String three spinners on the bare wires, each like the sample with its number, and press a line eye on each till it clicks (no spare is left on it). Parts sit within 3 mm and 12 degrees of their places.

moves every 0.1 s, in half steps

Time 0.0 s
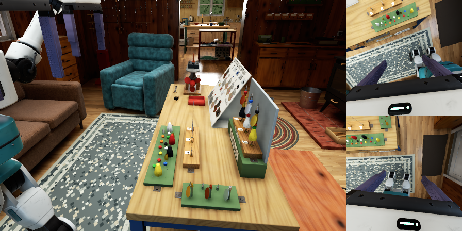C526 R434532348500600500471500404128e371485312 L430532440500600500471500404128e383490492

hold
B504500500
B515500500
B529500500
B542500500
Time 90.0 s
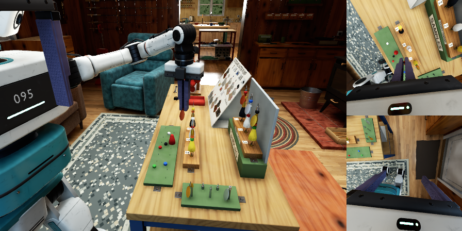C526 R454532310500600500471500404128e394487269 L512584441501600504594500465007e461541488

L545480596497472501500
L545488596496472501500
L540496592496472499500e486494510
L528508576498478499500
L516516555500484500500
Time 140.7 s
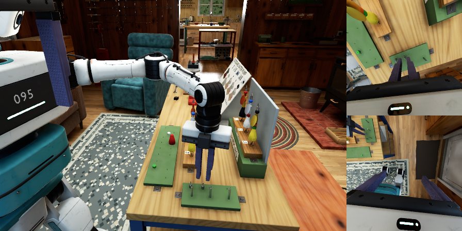C526 R454532310500600500471500404128e394487270 L523615380500600500595500469018e486545445

L500512500
L500524500
L500534500
L500538500
L500530500
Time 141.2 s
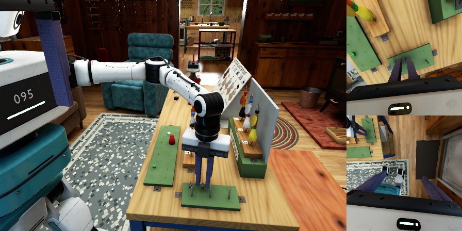C526 R454532310500600500471500404128e394487270 L523623380500600500595500469018e486549444

L500518500
L500508500
hold
L500500500
L500500500500500500482
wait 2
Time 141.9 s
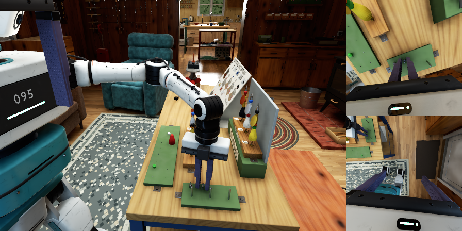C526 R454532310500600500471500404128e394487270 L523624380500600500595500469010e486550444

hold
hold
hold
L499488502
L499466504
L498440518
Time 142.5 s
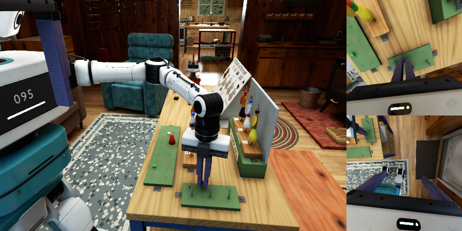C526 R454532310500600500471500404128e394487270 L523621380500600500595500469008e486548445

L498422539500504500500e490460537
L497412556500508500500e484454550
L494412563501508503500
L495416568501508503500
L496418572502508501500
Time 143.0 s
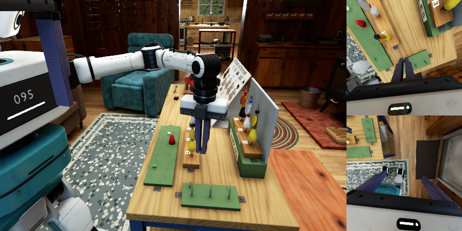C526 R454532310500600500471500404128e395487270 L523598395500600500593499463008e482538458

L494424578502508501500
L493436586501508503500
L494452592499508502500
L493468601500508500500e459492563
L493484607502508501500
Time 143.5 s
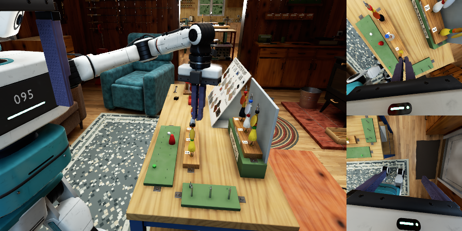C526 R454532310500600500471500404128e394487270 L521582419501600499590499456008e472534474

L493496607502508501500
L495504595502508501500
L496508572
L497506543502502501500
L498502518
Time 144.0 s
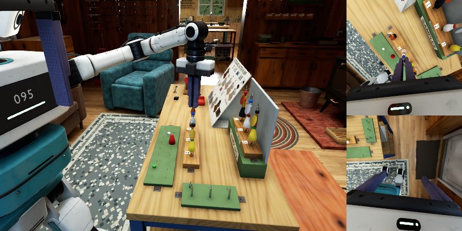C526 R454532310500600500471500404128e394487270 L520582442500600500587500451008e463537486

hold
L500500500500500500500
hold
L500502500
L500508500
L503510499
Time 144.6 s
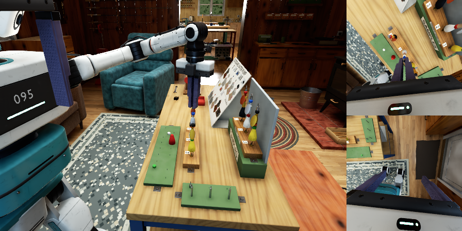C526 R454532310500600500471500404128e394487270 L520584442500600500587500451008e463538486

L503510499
L500510500
L500510500
L500506500
hold
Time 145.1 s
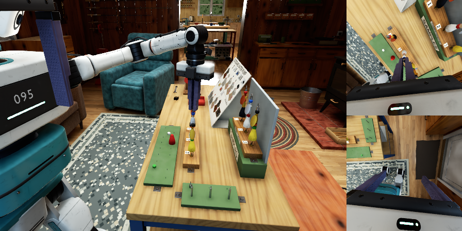C526 R454532310500600500471500404128e394487270 L520586442500600500587500451008e463538486

hold
L500506500
L500512500
L500514500
L500516500
L500520500
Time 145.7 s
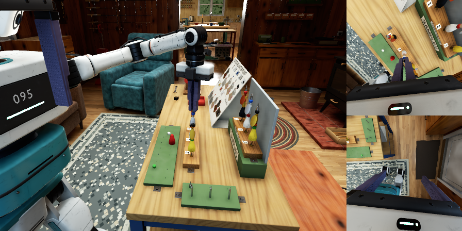C526 R454532309500600500471500404128e394487270 L520586442501600500587499451008e462539486

L500522500
hold
hold
L500512500
L500504500
L498500499
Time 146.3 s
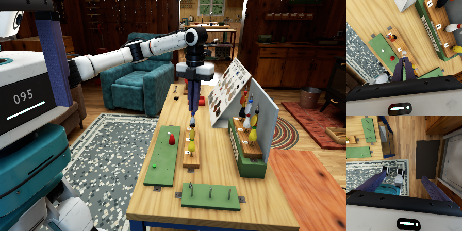C526 R454532309500600500471500404128e394487270 L520587442500600500587500451008e462539486

L500496500
hold
hold
L500498500
L500500500500500500514
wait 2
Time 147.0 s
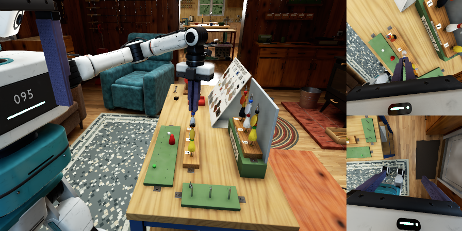C526 R454532310500600500471500404128e394487270 L520587442500600500587500451008e462539486

hold
hold
hold
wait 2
L492488487
L481476469500498500500e504482493
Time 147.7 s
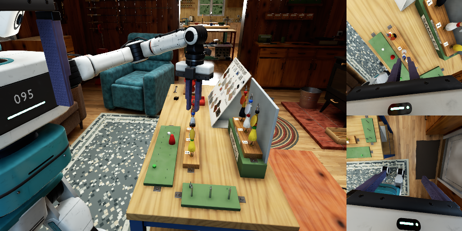C526 R454532310500600500471500404128e394487270 L519585440500600500587500451022e463539486

L470474444500496500500
L459484424500494500496
L455508416500492500500
L457532417499492502500
L467546418499492502500
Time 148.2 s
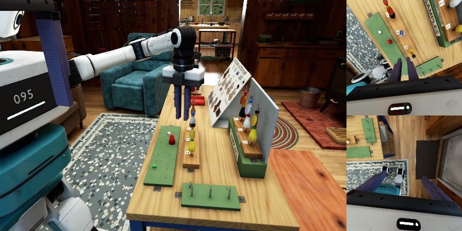C526 R454532310500600500471500404128e395487270 L508587419500600501590500457018e467536481

L478552417498492499500
L493556416498492499500
L506556416499492502500e542508442
L520554416499492502500e542508434
L530552419498492499500e539514431
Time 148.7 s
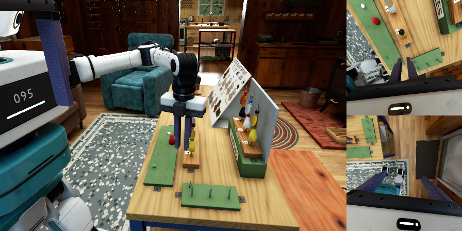C526 R454532310500600500471500404128e394487270 L508602396499600501593501464018e478539466

L533556422499492497500e531516434
L531556428499494497500
L521548446498494499500
L511538466
L505520485499498497500
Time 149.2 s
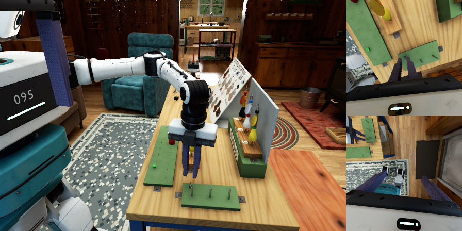C526 R454532310500600500471500404128e395487270 L514615381499600501595501469018e484544450

L501506496
hold
hold
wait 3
L502498501
hold
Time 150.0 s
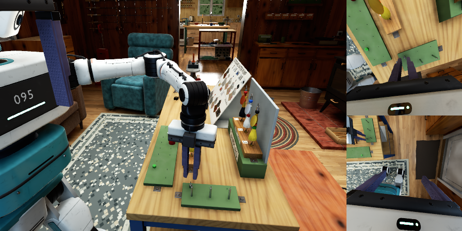C526 R454532310500600500471500404128e394487270 L514615381500600500595500470018e485544450

hold
hold
L500512500
L500526500
L500536500
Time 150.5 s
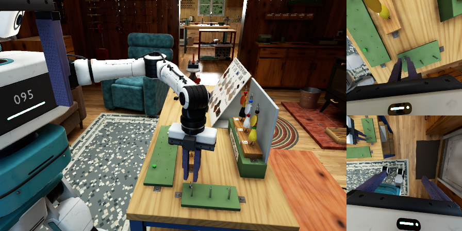C526 R454532310500600500471500404128e394487270 L514618381500600500595500470018e485545450

L500538500
L500530500
L500520500
L500510500
hold
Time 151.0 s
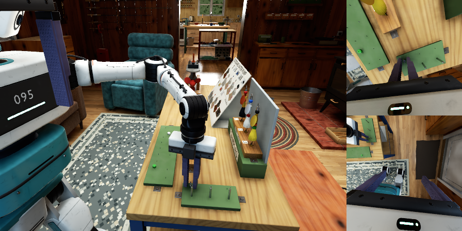C526 R454532310500600500471500404128e394487270 L514624381500600500595500470018e485549450

hold
L500500500500500500482
hold
hold
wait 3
L500496500
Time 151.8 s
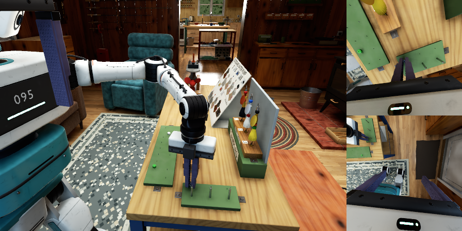C526 R454532310500600500471500404128e394487270 L514624381500600500595500470008e485549450

L501480504
L502458513
L503440537500502500500
L504428560499506502500e482464551
L505420571499508502500
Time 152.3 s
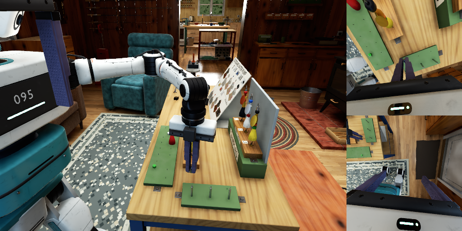C526 R454532310500600500471500404128e394487270 L515612389500600500595500467008e482543457

L505418569502508501500
L506418567502508501500
L507416565502508501500
L507420569502508501500
L507430571502508501500
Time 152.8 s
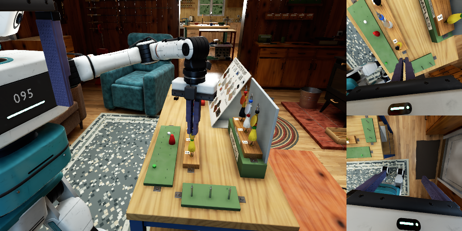C526 R454532310500600500471500404128e394487269 L517589408501600500592499460008e476536469

L505456564502506501500
L503480549
L502494528500502500500
hold
hold
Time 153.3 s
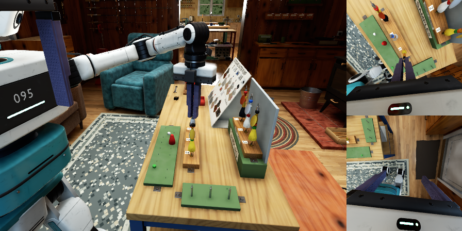C526 R454532310500600500471500404128e394487269 L517582419500600500590499457008e472535475

hold
hold
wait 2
L501502498
hold
hold
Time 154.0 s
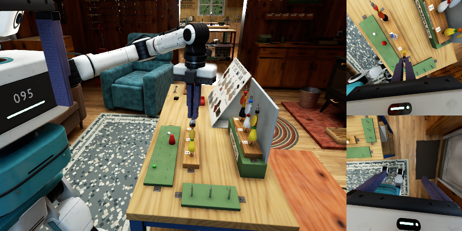C526 R454532310500600500471500404128e394487269 L518583418500600500590500457008e472535475

hold
L500504500e497494501
L502508501
L500510500
L500510500
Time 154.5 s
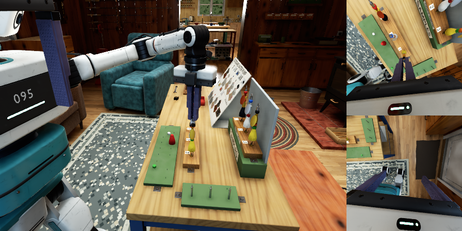C526 R454532310500600500471500404128e394487269 L518584418500600500590500457008e471534475

L500508500
L500508500
L500506500
hold
hold
L500504500
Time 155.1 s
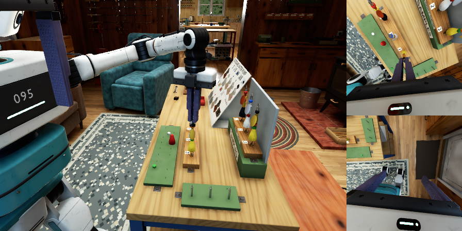C526 R454532310500600500471500404128e394487269 L518586418500600500590500457008e471535475

L500510500
L500514500
L500518500
L500520500
L500522500
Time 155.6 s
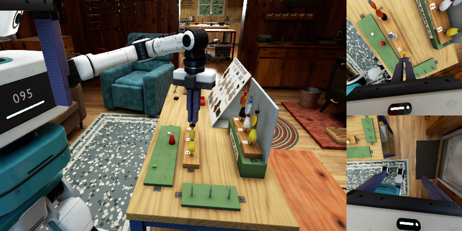C526 R454532310500600500471500404128e394487269 L518587418501600500590499457008e471536476

L500522500
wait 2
L500512500
L500504500
L500500500
L500496500
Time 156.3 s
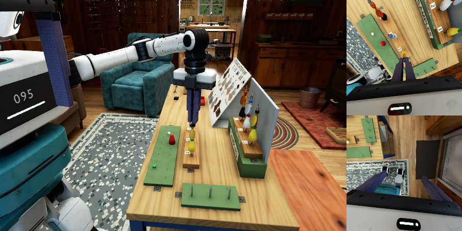C526 R454532310500600500471500404128e394487269 L518587418500600500590499457008e471536476

hold
hold
L500498500
L500500500500500500514
hold
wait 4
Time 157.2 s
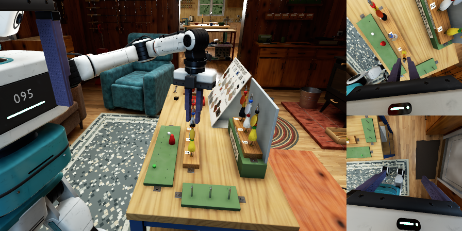C526 R454532310500600500471500404128e394487269 L518587418500600500590499457022e471536476

hold
hold
L500484500
L496466499
L477452501
L455446504
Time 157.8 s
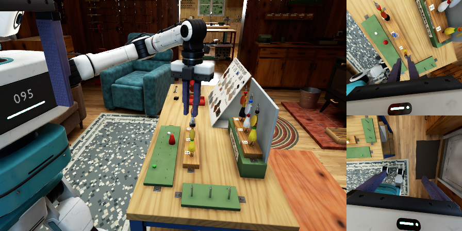C526 R454532309500600500471500404128e394487269 L514578419501600500590499457022e471534476

L437444507
L426448508e471472524
L422452507e469468524
L424456507e471470520
L439472506e474476517
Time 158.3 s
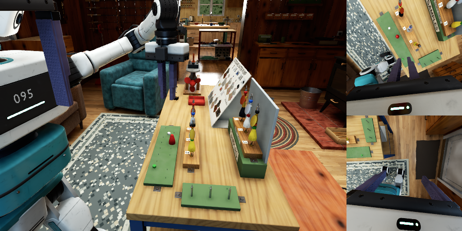C526 R454532310500600500471500404128e395487270 L493565421501600500590499457022e462526483

L456488505e481488513
L477496501
hold
L500500500
hold
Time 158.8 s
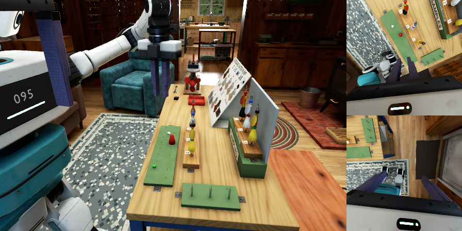C526 R454532310500600500471500404128e395487270 L490564421501600500590499457022e461525484

hold
hold
hold
hold
hold
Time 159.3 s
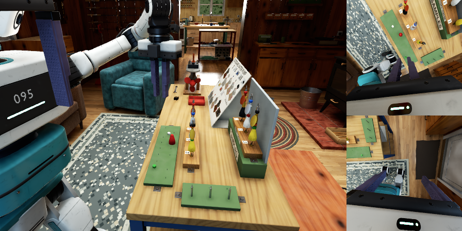C526 R454532310500600500471500404128e394487270 L490564421500600500590500457022e461525484

hold
hold
hold
hold
hold
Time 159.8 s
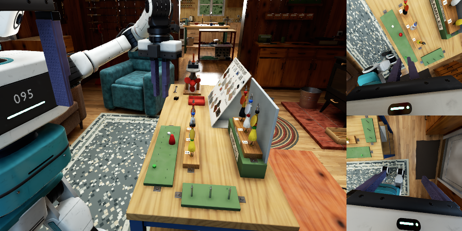C526 R454532310500600500471500404128e394487270 L490564421500600500590500457022e461525484

done
